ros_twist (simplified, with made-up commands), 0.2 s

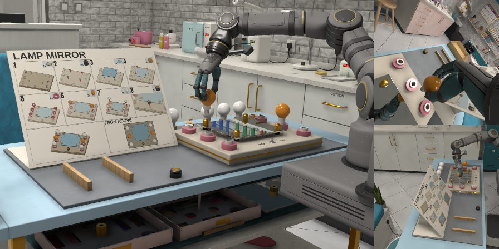R 476 182 1002, 1 -1 -100, -32 95 -1, 37, tips 13 14 104, 20 63 106, 5 63 105. Base. Camera -549 951 1234, 80 -55 -24, -56 -83 4

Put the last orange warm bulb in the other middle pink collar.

twist: {linear: {x: -0.038, y: 0.018, z: -0.094}, angular: {x: 0.00, y: -0.01, z: 0.37}}
gripper: {position: 0.022}
thumb: {thumb_x: 0.000, thumb_y: 0.000, thumb_z: 0.000}
index: {index_x: 0.000, index_y: 0.000, index_z: 0.000}
middle: {middle_x: 0.000, middle_y: 0.000, middle_z: 0.000}
cmd_vel: {linear: {x: 0.000, y: 0.000}, angular: {z: 0.00}}
